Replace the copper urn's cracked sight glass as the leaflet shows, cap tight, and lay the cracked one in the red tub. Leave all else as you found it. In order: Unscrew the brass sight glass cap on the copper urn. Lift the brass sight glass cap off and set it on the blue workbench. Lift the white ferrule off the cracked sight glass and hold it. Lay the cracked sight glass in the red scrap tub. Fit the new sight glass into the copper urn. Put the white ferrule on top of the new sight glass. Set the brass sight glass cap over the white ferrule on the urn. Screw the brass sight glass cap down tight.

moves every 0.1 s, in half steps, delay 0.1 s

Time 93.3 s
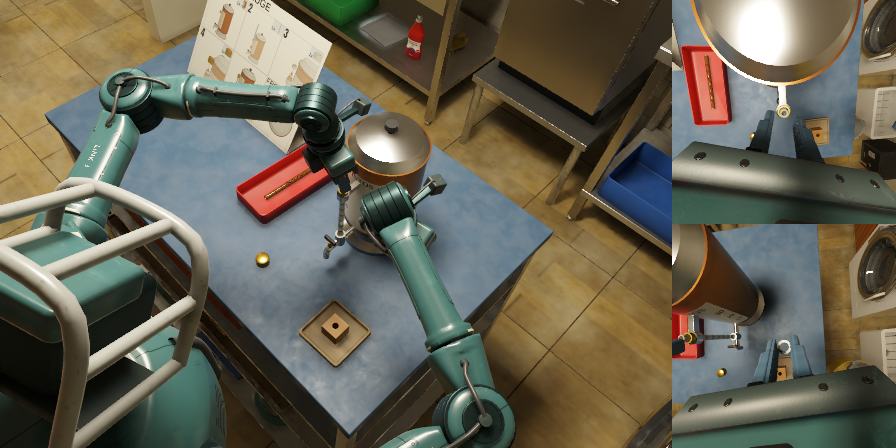C556 R537719391526591533579500438018e545683302 L509720422522597510549498413028e423674430

L462524484487444500500e478504505
L464522483489444501500e480502504
L461524482489444501504e473504505
L462524484488444499500
L463526485487444500500
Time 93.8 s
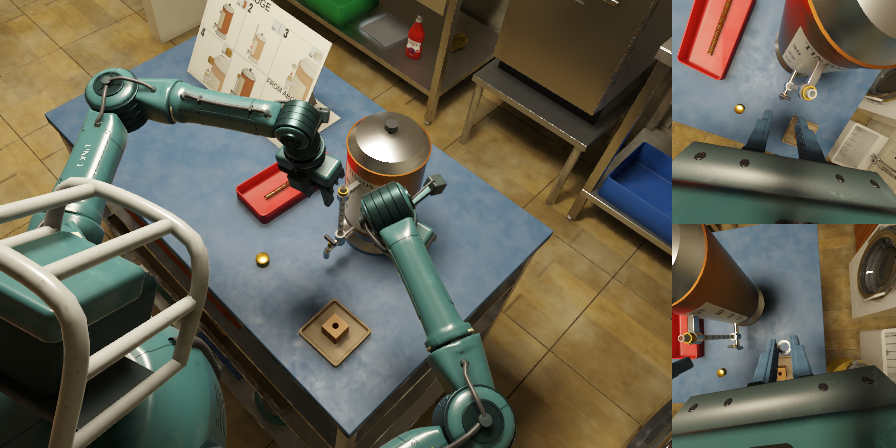C556 R537719391526591533579500438018e545683302 L499726418517598509584490447033e416675431

L465528489488444502500
L467528493489444501504
R492500511500496500500 L468530494491444500500
R480500526500490500500 L470532498492444502500
R464498548500482500500 L470534500494444501500e485506501
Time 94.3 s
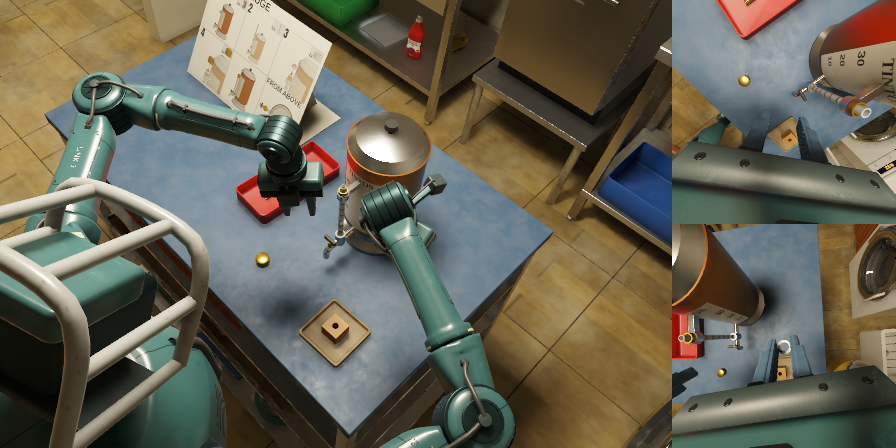C556 R537719391526591533579500439018e545683303 L490733415513599507599487497037e410679432

R452498568500474500500 L472536503494444501504
R442496580500468500500 L473536505494444501500
R438496584502466499500 L472538508495442503500
R437496587502466499500 L472540508495442503500
R438498584502468499500 L473540505495444503504
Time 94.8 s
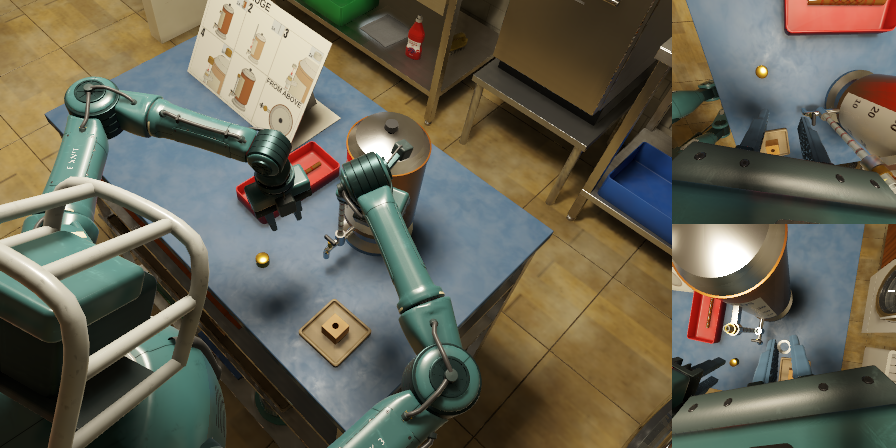C556 R524719408517591538591500459018e536682316 L483742416508599506588490546041e406682433

R446502573500474500500 L473538505494444501500
R459508555500480500500 L474536507494444501500e484508499
R474512536 L474538507495444503500
R484514522503496501500 L474538507495444503504
R492512511 L473538505495442503500
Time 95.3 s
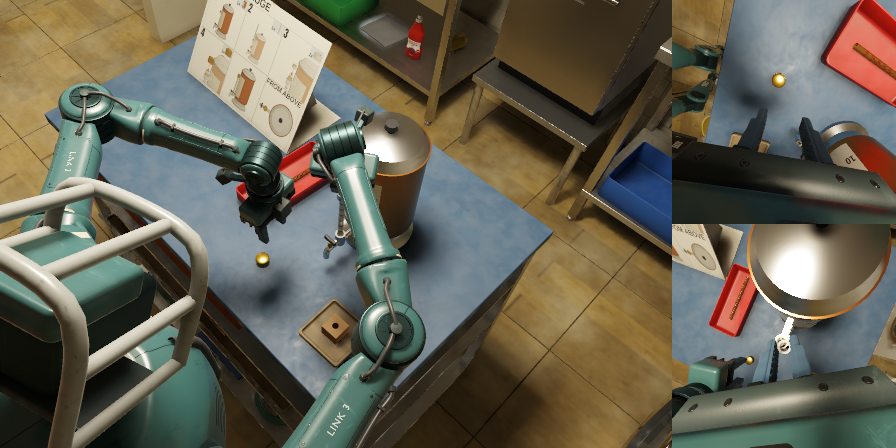C556 R512720425509591541598500478018e521682330 L476752418503600504555495584045e402685433

L471538506496442502500
L476550506496450502500
L482564505496462502500
L488564504498476501500
L496552500
